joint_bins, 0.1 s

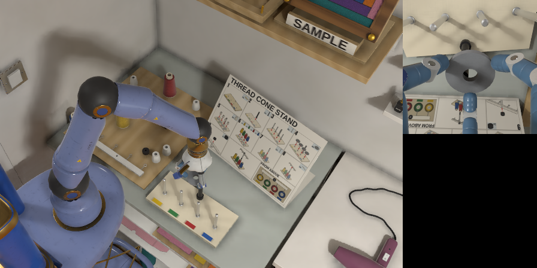R joints 35 16 -2 121 1 43 -94, 362 -227 173, 1 0 -100, 57 82 0, 53, tips 0 -35 146, 30 18 146, -29 17 146. Torso joints 581. Base. Camera -275 -647 1439, 50 32 -80, 59 -81 4

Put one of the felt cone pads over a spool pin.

139 132 126 122 130 131 112 69 128 128 128 128 128 128 128 128 128 128 128 128 128
